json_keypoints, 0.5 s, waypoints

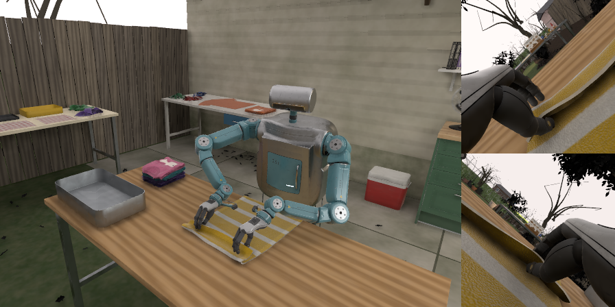R 625 -122 823, 65 7 -75, 75 8 66, 0, tips 15 38 124, 20 54 124, 4 51 126. L 629 110 827, 42 -4 -91, -90 9 -42, 34, tips 15 -23 124, 21 -72 125, 4 -72 125. Base. Camera 1403 690 1576, -72 -60 -34, -64 76 2
{"right": {"points": [546.3, -131.3, 913.4, 617.2, -123.1, 816.4, 632.1, -121.5, 829.5], "thumb": [15.3, 38.3, 123.7], "index": [20.5, 54.4, 124.3], "middle": [4.4, 51.3, 125.9]}, "left": {"points": [579.0, 114.6, 936.3, 604.9, 112.3, 816.1, 653.7, 107.5, 838.8], "thumb": [15.5, -23.0, 124.3], "index": [21.1, -71.7, 125.3], "middle": [3.9, -72.4, 125.0]}, "base": [0.0, 0.0, 0.000]}

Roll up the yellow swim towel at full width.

{"right": {"points": [546.4, -131.0, 913.1, 617.3, -122.8, 816.1, 632.3, -121.2, 829.2], "thumb": [16.2, 50.9, 119.1], "index": [20.1, 48.4, 122.0], "middle": [4.7, 45.2, 122.9]}, "left": {"points": [558.8, 116.3, 927.5, 606.1, 112.4, 815.4, 640.8, 108.9, 837.8], "thumb": [15.4, -29.1, 124.1], "index": [21.1, -63.3, 125.4], "middle": [4.1, -65.3, 125.0]}, "base": [-0.1, 0.0, 0.000]}
